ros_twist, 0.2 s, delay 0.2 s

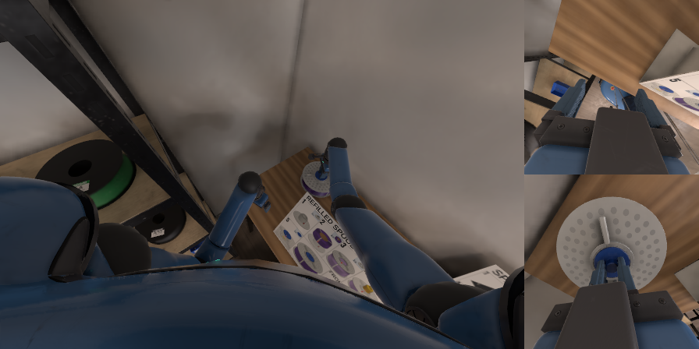R 646 -225 936, 0 0 -100, -98 -18 0, 23. L 393 78 1020, 13 -7 -99, -46 -89 0, 92. Base. Camera 99 11 1728, 53 9 -85, 16 -99 0

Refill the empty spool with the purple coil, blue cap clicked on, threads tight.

right_twist: {linear: {x: 0.002, y: 0.005, z: 0.026}, angular: {x: 0.00, y: 0.00, z: 0.00}}
right_gripper: {position: 0.036}
left_twist: {linear: {x: 0.000, y: 0.000, z: 0.000}, angular: {x: 0.00, y: 0.00, z: 0.00}}
left_gripper: {position: 0.092}
cmd_vel: {linear: {x: 0.000, y: 0.000}, angular: {z: 0.00}}
